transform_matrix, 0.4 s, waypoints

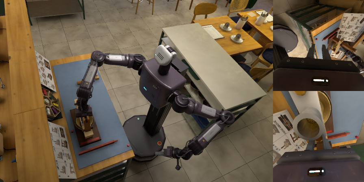R 584 -154 197, 9 18 -98, -90 44 0, 25. L 311 350 210, 42 -58 -69, 64 -35 68, 23. Base. Camera 848 503 1490, -46 -41 -79, -77 62 13
right matrix: -0.429 -0.899 0.090 0.584 -0.881 0.438 0.176 -0.154 -0.197 -0.004 -0.980 0.197; gripper: 0.025
left matrix: 0.638 0.644 0.423 0.311 0.735 -0.346 -0.583 0.350 -0.229 0.683 -0.694 0.210; gripper: 0.023
base: 0.000 0.000 0.000

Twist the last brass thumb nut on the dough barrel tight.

right matrix: -0.868 -0.465 0.174 0.584 -0.455 0.885 0.096 -0.153 -0.199 0.004 -0.980 0.197; gripper: 0.040
left matrix: 0.644 0.642 0.417 0.311 0.731 -0.354 -0.583 0.350 -0.226 0.680 -0.697 0.210
